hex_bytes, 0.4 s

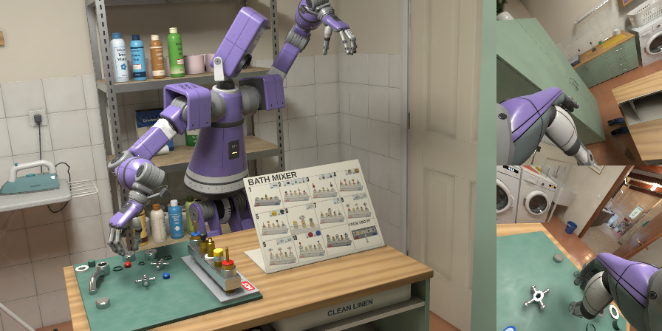R -391 590 1461, 0 100 -1, -76 -1 -65, 31, tips 15 24 124, 24 70 125, 6 70 125, -10 40 66. L 324 88 2022, 0 100 0, -64 0 77, 96, tips 15 12 123, 21 -106 124, 4 -106 125, -13 -107 122. Base. Camera 704, -2 24 97, 100 7 0

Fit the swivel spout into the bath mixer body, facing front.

5E6A708DC8077FEE2AA988008008008008008008007F47FC800800800800800800800800800000800800800800800800800800800800800800800800800
